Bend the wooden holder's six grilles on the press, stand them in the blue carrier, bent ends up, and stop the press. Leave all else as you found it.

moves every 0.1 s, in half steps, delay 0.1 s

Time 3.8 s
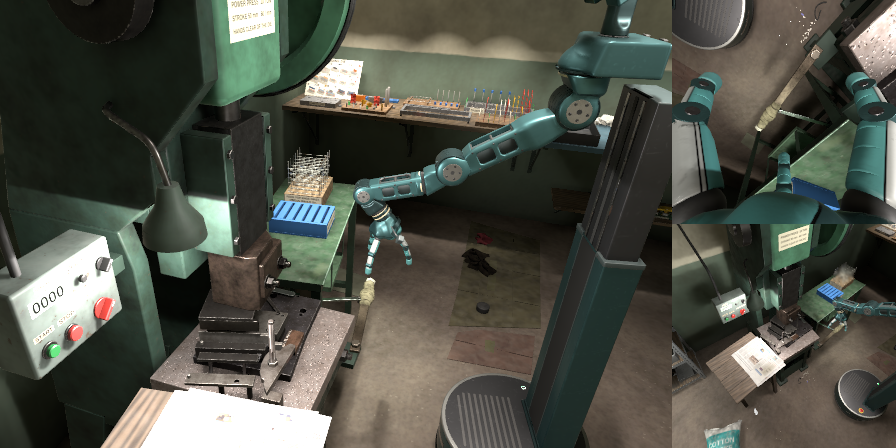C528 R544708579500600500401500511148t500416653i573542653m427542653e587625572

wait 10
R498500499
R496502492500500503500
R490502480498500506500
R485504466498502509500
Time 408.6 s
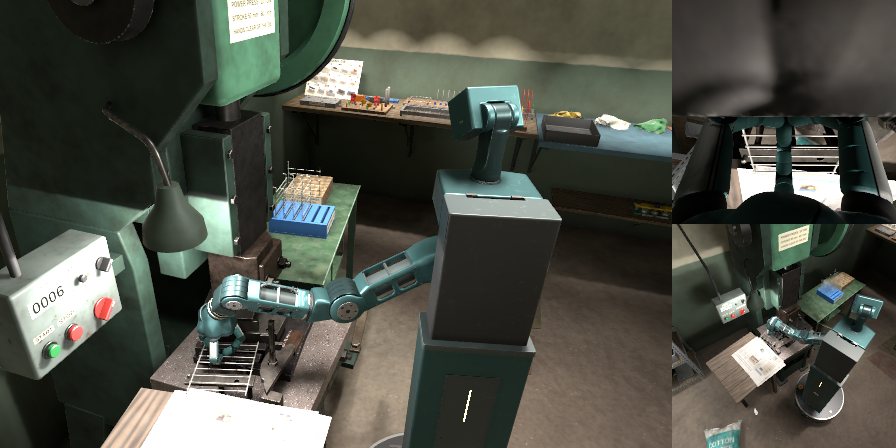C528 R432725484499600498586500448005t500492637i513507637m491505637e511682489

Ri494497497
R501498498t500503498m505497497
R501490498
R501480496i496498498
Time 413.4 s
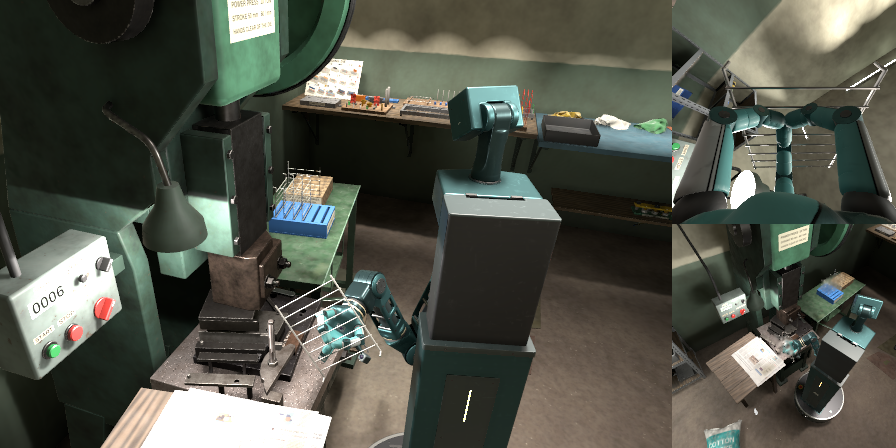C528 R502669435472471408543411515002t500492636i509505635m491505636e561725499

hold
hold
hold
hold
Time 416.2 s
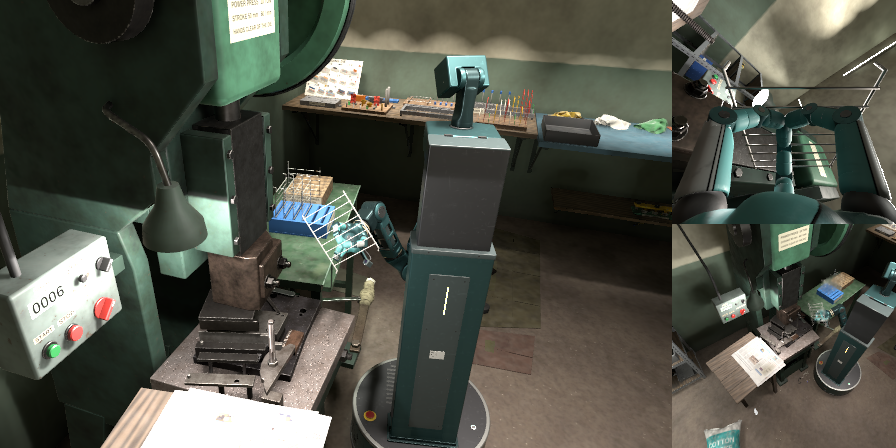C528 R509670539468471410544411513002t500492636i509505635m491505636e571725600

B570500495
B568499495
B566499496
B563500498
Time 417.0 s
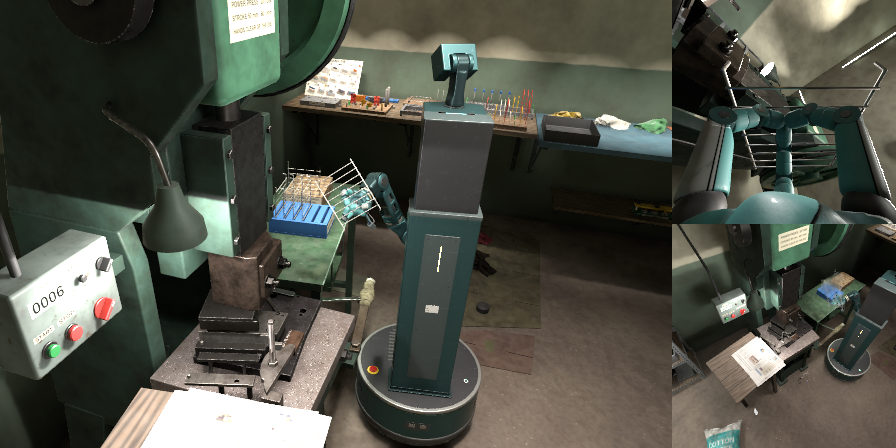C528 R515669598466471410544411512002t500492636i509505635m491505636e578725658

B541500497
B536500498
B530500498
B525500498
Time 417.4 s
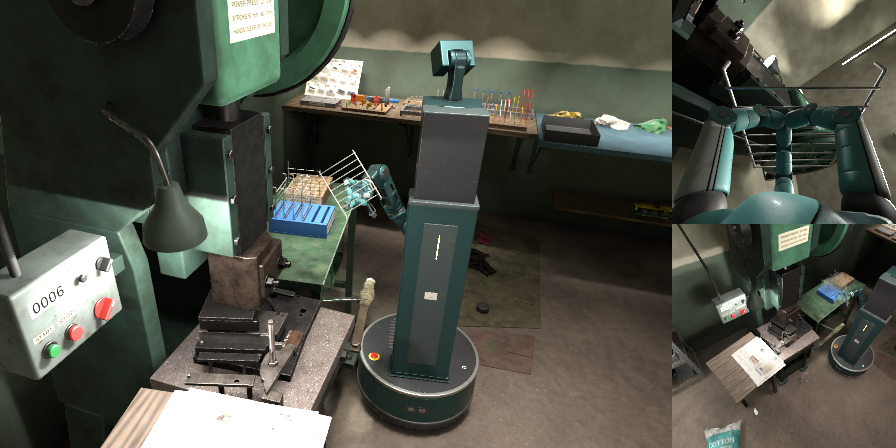C528 R517669617466471411544411512002t500492636i509505635m491505636e581725676

B519500499
B513500499
B506500500
hold
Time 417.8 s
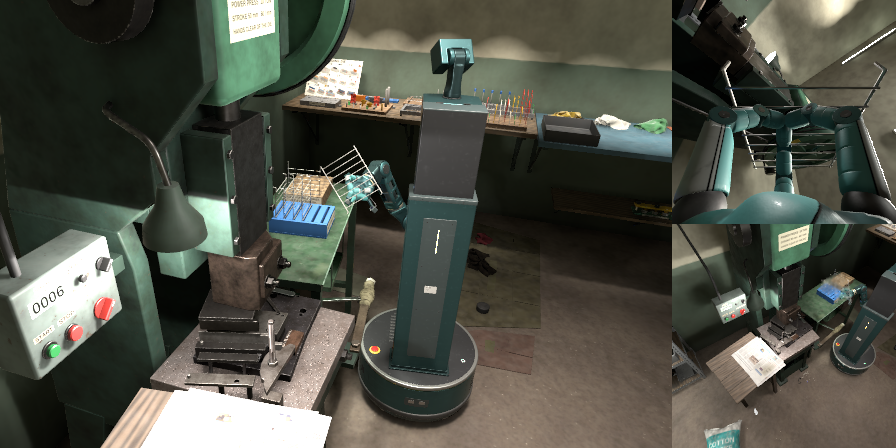C528 R519669626465471411544411512002t500492636i509505635m491505636e582725685

hold
hold
hold
hold
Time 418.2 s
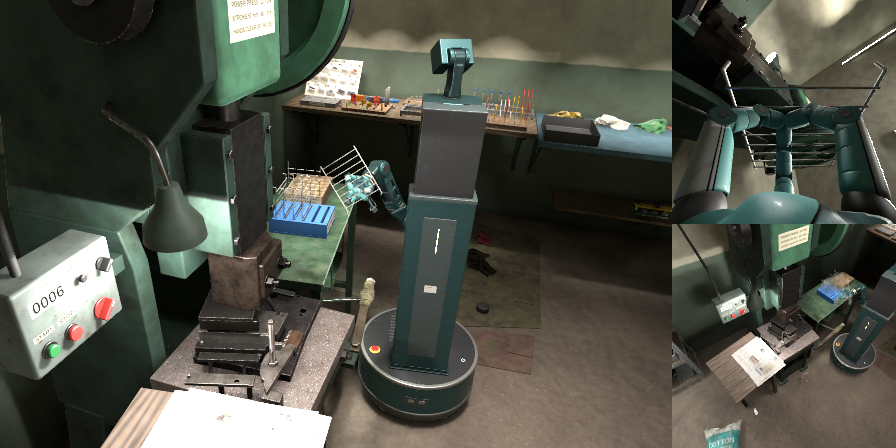C528 R518670626465471411544411511002t500492636i509505635m491505636e582725686

hold
hold
hold
hold
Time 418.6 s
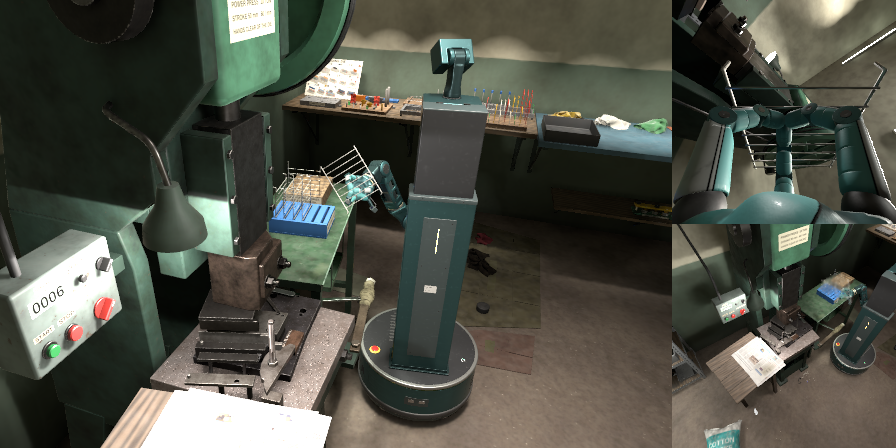C528 R519670626465471411544411511002t500492636i509505635m491505636e582725686

R496498505492504494500
R490498510485508486500
R484498518472514477500
R477498528461520466500
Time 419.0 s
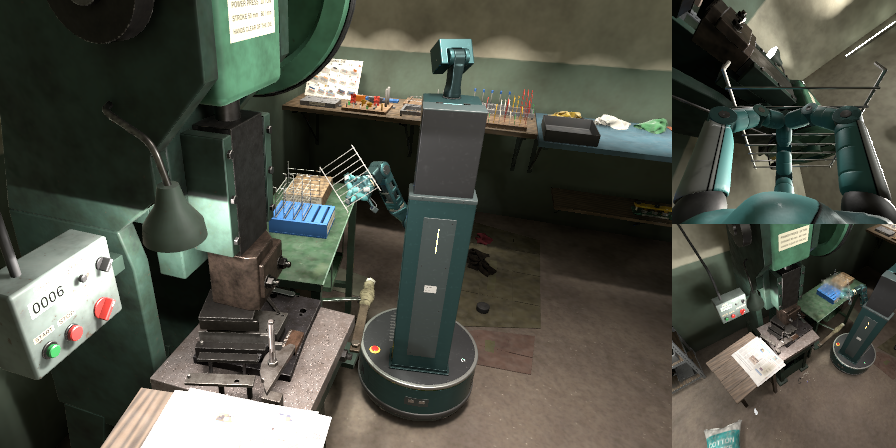C528 R517669627461468413540410515002t500492636i509505635m491505636e584726686

R475500534451522459500
R474500538447522458500
R473502542446522459500
R474504545446522459500i495497496m508495494
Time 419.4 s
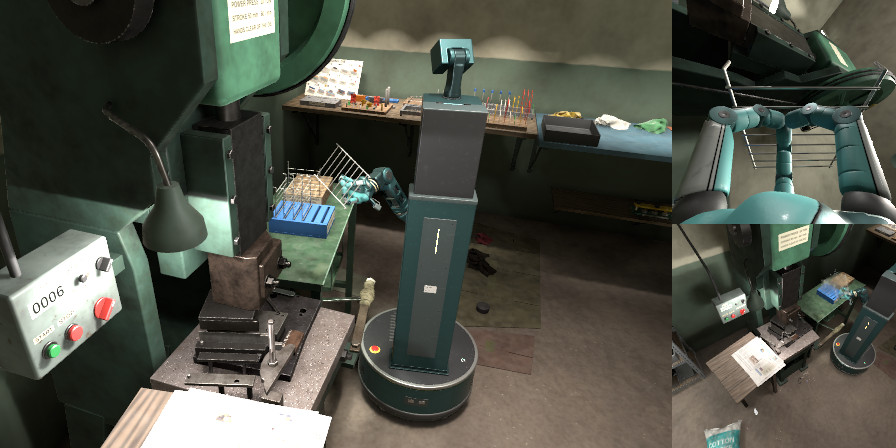C528 R512669634441457431521410538002t500492636i509505635m491505636e593728687

R475506546443522460500t500503497i496498497m507496495
R474508548442520461500t500504497i495497497
R475512551440518463500t500505496i495497496m508495494
R476514552441518466500i494496495m509495493
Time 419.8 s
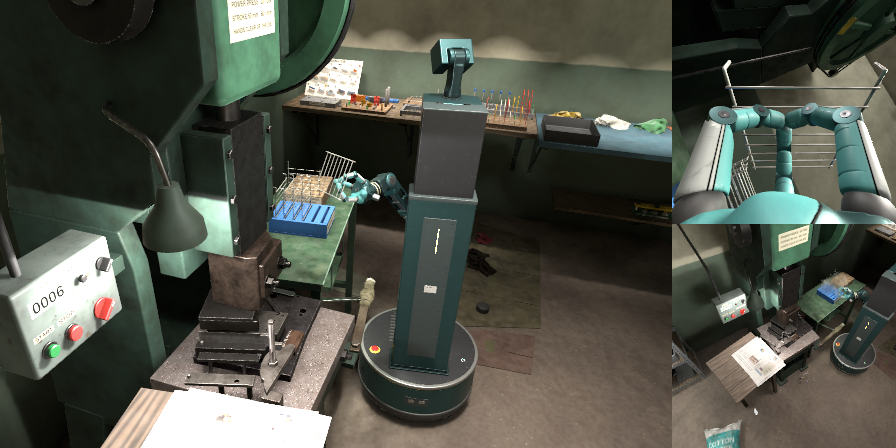C528 R505670646417456466504433575002t500492636i509505635m491505636e601729688

R476518552441518466500
R478518553440516467500
R478522556437516471500
R478526556436516472500
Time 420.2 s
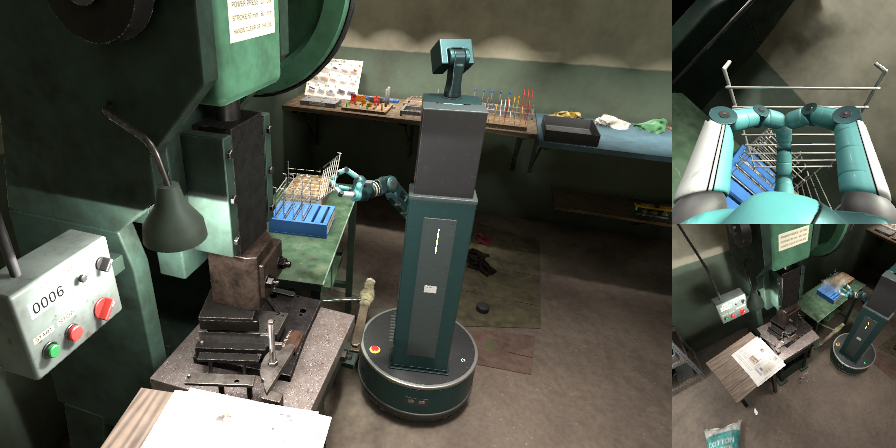C528 R500674658405471494503472596002t500492636i508505635m491505636e604729689

R481528556436516472500
R481530556436514475500
R483532552440514477500
R486532549444512481500
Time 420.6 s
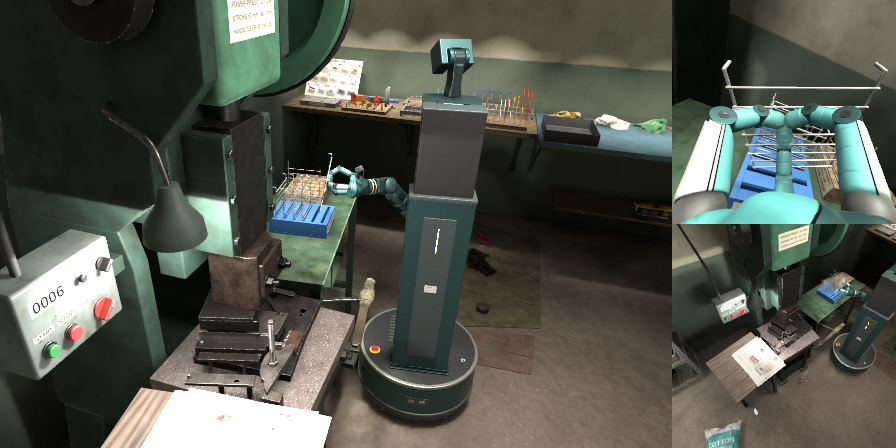C528 R495680671401493514513519597002t500492636i508505635m491505636e605729689

R491524536458508486500
R493516522474506491500
R497508510486504495500
hold
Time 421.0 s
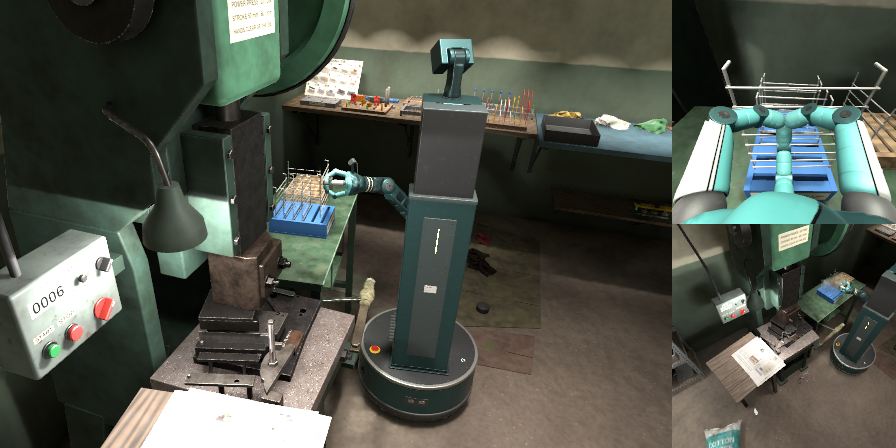C528 R493686680403510521523546586002t500492636i508505635m491505636e605729689

hold
hold
hold
hold
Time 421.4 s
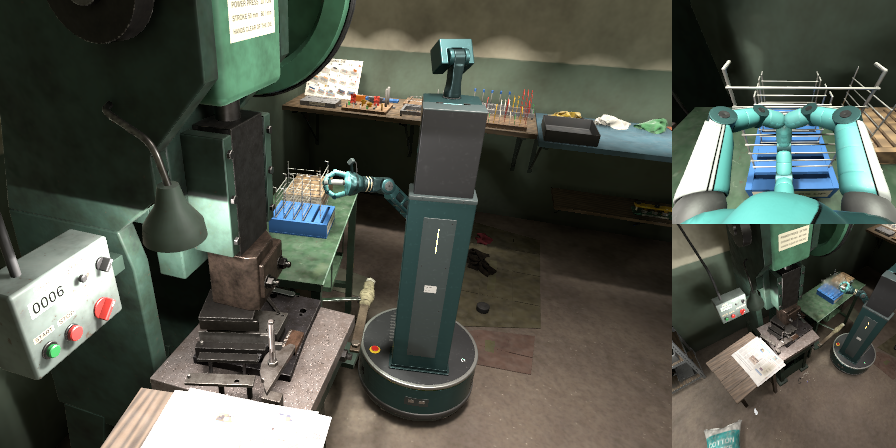C528 R493687680403511521524548584002t500492636i508505635m491505636e605729689

R486500502
R474502505502500501500
R465506506500502503500
R465510506
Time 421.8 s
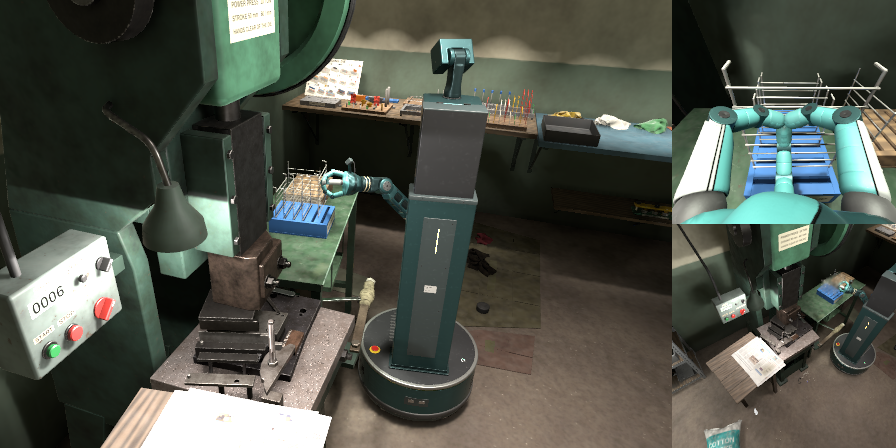C528 R490687681403511521524548585002t500492636i508505635m491505636e602729689

R480516503
R494522501
R500526500
R500528500
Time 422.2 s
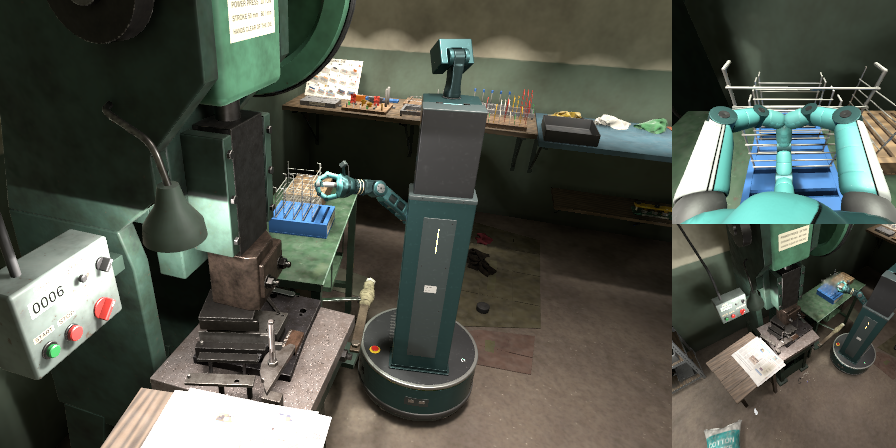C528 R485690681403510522524548584002t500492636i508505635m491505636e601729689

R500536500t500503497i496498497m507496495
R501542498
R501544498
R500542500
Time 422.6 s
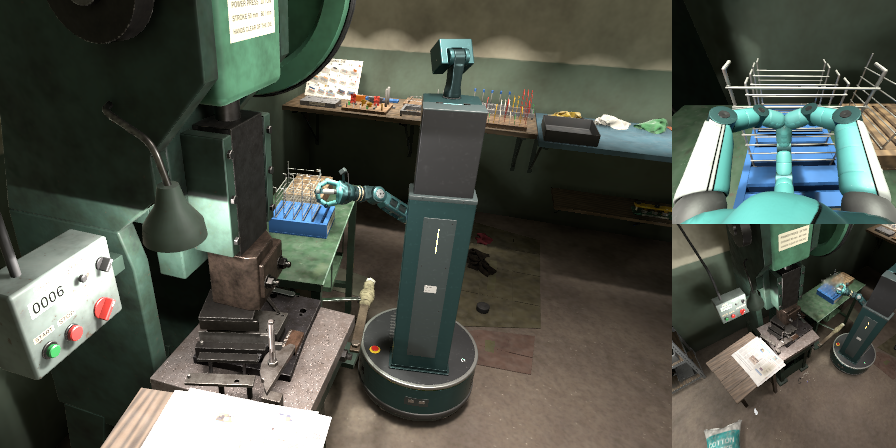C528 R485698681403510522524548584002t500492636i508505635m491505636e605729689

R502530501
R502518501
R500508500
hold
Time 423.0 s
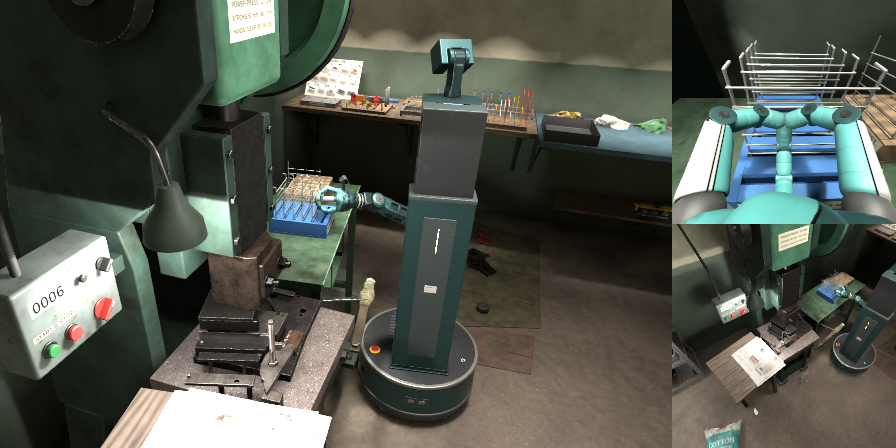C528 R485705681403510522524548584002t500492636i508505635m491505636e608729690

hold
Rt500504497
Rt500505496i495497496m508495494
Ri494497495m509495493
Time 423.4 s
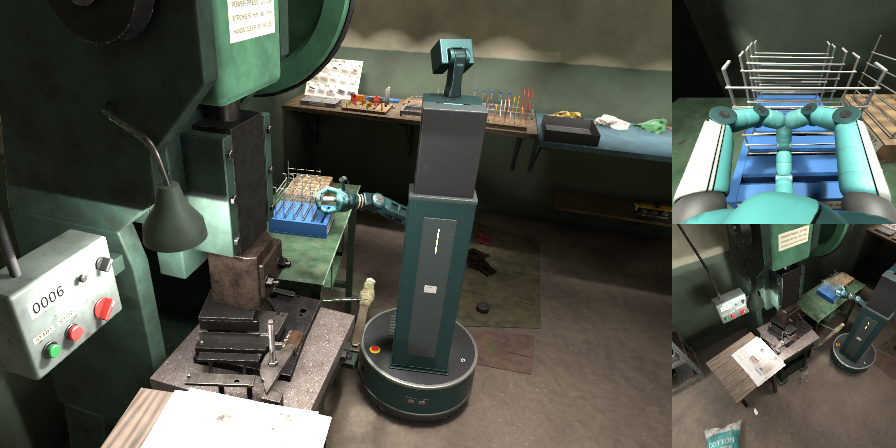C528 R485705681403510522524548584002t500492636i508505635m491505636e608729690

hold
hold
hold
hold
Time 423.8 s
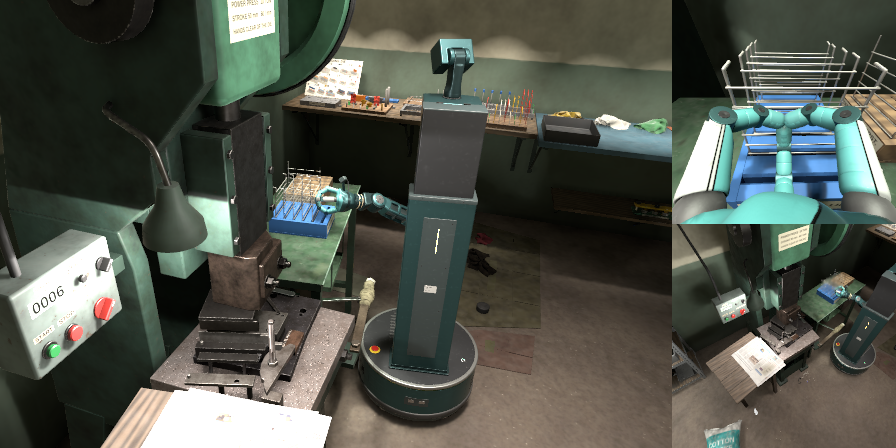C528 R485705681403510522524548584002t500492636i508505635m491505636e608729690

hold
Rt500502497i497498497m506497495
Rt500496499i501501500m500500498
Rt500492500i505503501m496502500
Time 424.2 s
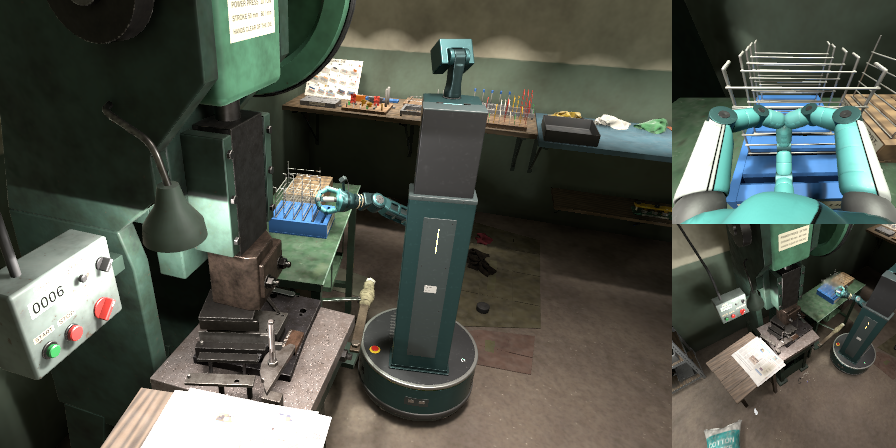C528 R485705681403510522524548584002t500492636i508505635m491505636e608729690

Rt500491501i506503502m495503501
Rt500493501i505503502
Rt500498500i502501501
hold
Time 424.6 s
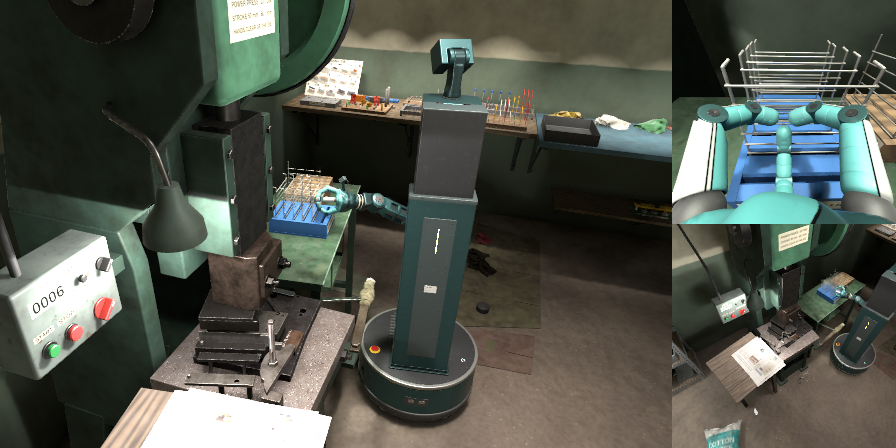C528 R485705681403510522524548584015t500483637i514508636m487508637e608729690

Rt500501500
R503498500
R508498499
R521496496
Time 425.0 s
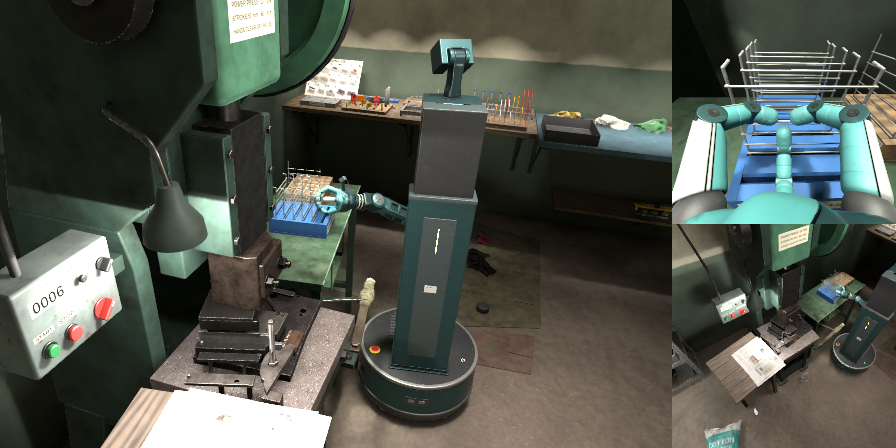C528 R485705681403510522524548584016t500483637i514508637m486508637e608729690

R533492492502500501500
R541478496510500503500
R543460500524500505500
R536440509542498511500
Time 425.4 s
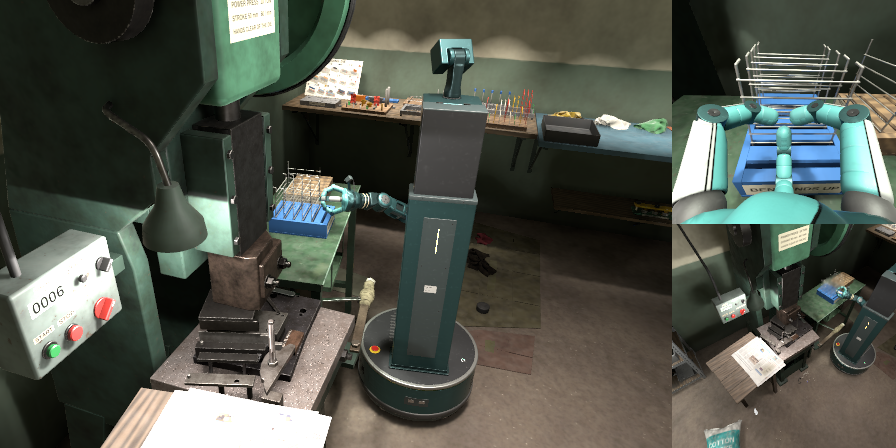C528 R492703680403508522523546586016t500484637i514508637m486508637e613729690

R524424518557498517500
R512416524564500521500
R502414527569502521500
R493422530570502520500
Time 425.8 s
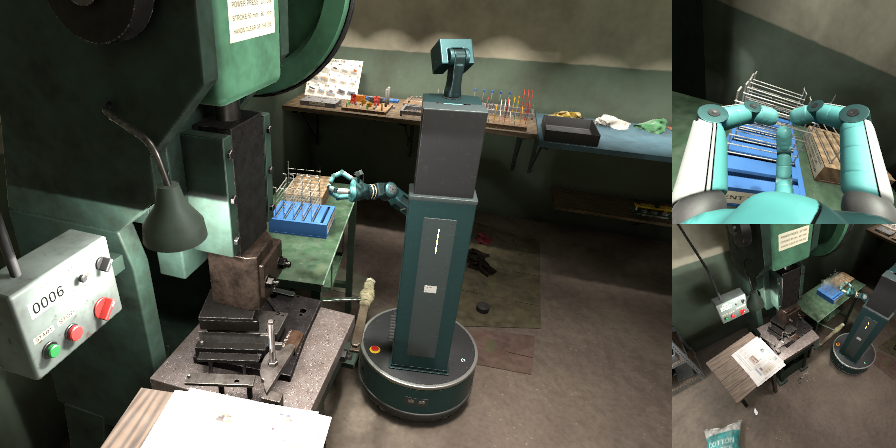C528 R498687683403488521520512597016t500484637i514508637m486508637e614729690

R483428532570502520500
R472438537570502523500
R464446541570502523500
R461452546570500520500
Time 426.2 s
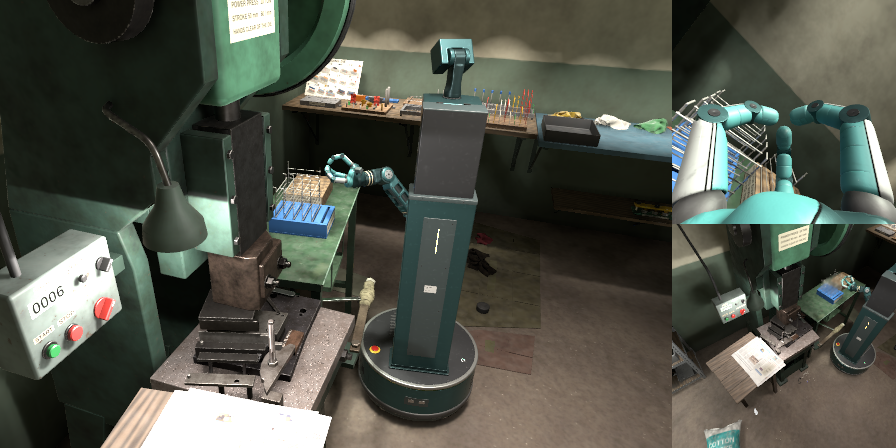C528 R494670690407464510523464590016t500484637i514508637m486508637e600729691

R461456548571500518500
R463464552570498520500
R467472555568494519500
R471482556570490517500
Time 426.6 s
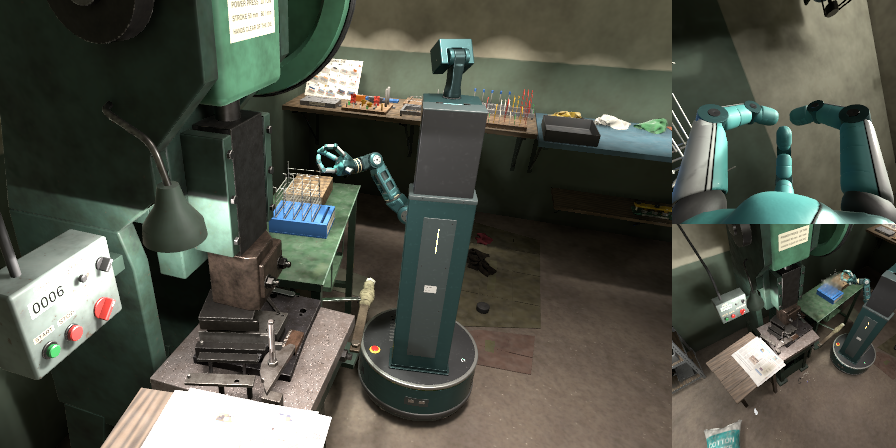C528 R486660700414452486531426560016t500484637i514508637m486508637e582725701

R474488558570488517500
R479496562568486516500
R483504562566486515500
R488510563565482513500
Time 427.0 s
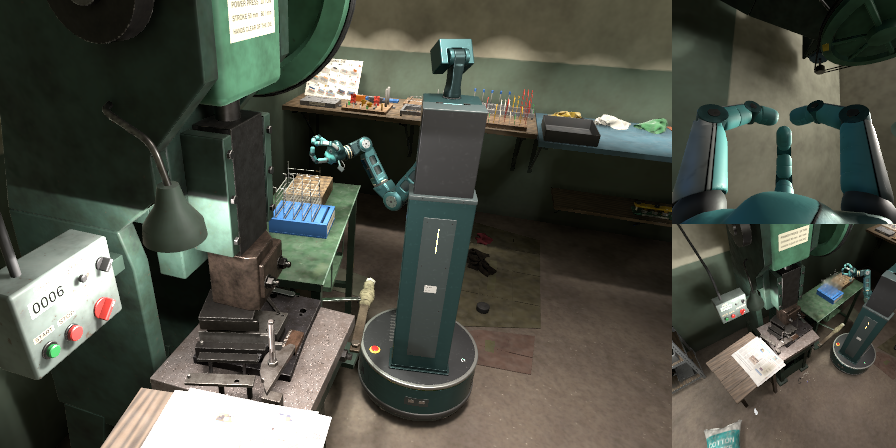C528 R481658712422457454538410520016t500484637i514508637m486508637e569715716

R489512562563480512500
R490518560560478513500
R490526557558476513500
R488532553556474512500
